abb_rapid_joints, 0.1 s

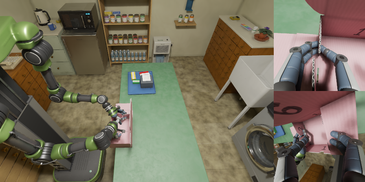R joints -7 0 109 59 -76 109, 513 -27 961, 24 40 -88, -17 -88 -45, 57, tips 0 -38 145, 12 37 147, -12 35 146. L joints -4 -13 103 51 -51 55, 538 128 866, 76 -1 -65, -1 -100 0, 0, tips 0 5 144, 12 -8 145, -12 -8 148. Torso joints 684. Base. Camera 643 -489 1870, 0 67 -74, 100 -1 -1
T_ROB_R: MoveAbsJ [-6.6,-0.2,109.2,59.3,-76.3,109.3], vmax, fine, tool0;
T_ROB_R: g_MoveTo 57.0;
T_ROB_R: Set_thumb [0.0,-37.8,145.1];
T_ROB_R: Set_index [11.5,37.3,146.6];
T_ROB_R: Set_middle [-11.5,35.3,146.3];
T_ROB_L: MoveAbsJ [-3.8,-13.5,102.7,51.3,-51.5,54.5], vmax, fine, tool0;
T_ROB_L: g_MoveTo 0.0;
T_ROB_L: Set_thumb [0.0,5.5,144.3];
T_ROB_L: Set_index [11.5,-8.3,145.0];
T_ROB_L: Set_middle [-11.5,-7.8,147.6];
Set_torso [684.0];
Set_base [0.0,0.0,0.0];

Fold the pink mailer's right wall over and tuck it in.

T_ROB_R: MoveAbsJ [-7.6,-0.8,104.9,60.2,-72.9,105.5], vmax, fine, tool0;
T_ROB_R: g_MoveTo 56.4;
T_ROB_R: Set_thumb [0.0,-37.8,145.3];
T_ROB_R: Set_index [11.5,36.4,146.3];
T_ROB_R: Set_middle [-11.5,33.3,147.3];
T_ROB_L: MoveAbsJ [-3.6,-13.1,100.2,53.3,-50.3,51.6], vmax, fine, tool0;
T_ROB_L: Set_thumb [0.0,-21.6,127.4];
T_ROB_L: Set_index [11.5,12.2,136.2];
T_ROB_L: Set_middle [-11.5,18.3,133.2];
Set_torso [683.1];
Set_base [0.0,0.1,0.0];
